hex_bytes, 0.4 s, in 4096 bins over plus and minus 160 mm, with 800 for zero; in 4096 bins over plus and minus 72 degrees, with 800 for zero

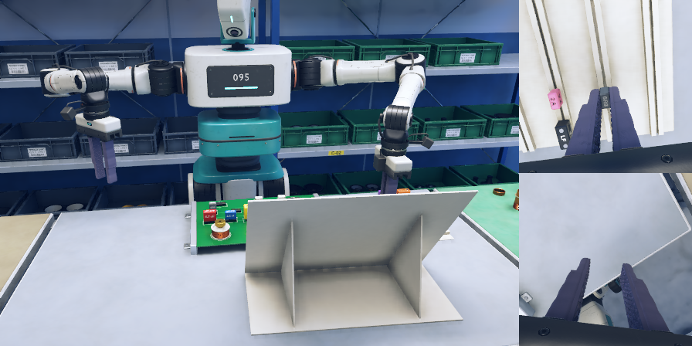R -418 465 1062, 0 100 0, -81 0 58, 40. L 345 555 1034, 0 100 -1, 14 -1 -99, 12. Base. Camera 1423, 0 40 92, 100 0 0

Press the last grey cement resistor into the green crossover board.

800800800800800800AF950B6C567E800800800FFF800800800
